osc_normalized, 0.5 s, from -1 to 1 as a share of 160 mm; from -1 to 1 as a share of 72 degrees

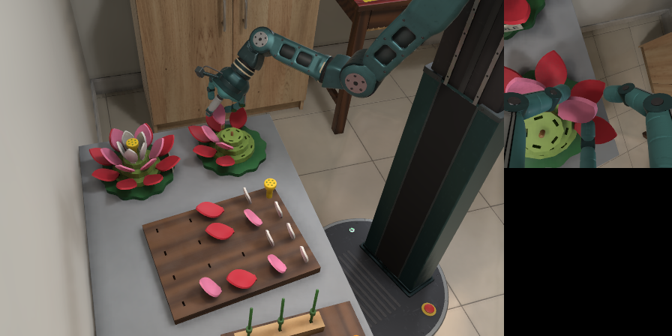R 352 -439 120, 18 -43 -89, -89 -45 3, 47, tips 0 -32 152, 26 15 151, -29 17 152. Base. Camera 913 504 1057, -40 -55 -74, -83 56 3

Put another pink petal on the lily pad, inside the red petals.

[0.002, 0.004, -0.016, 0.000, 0.000, -0.004, 0.36, 0.000, -0.006, 0.000, 0.014, 0.011, 0.004, -0.006, 0.002, -0.001, 0.000, 0.000, 0.000]
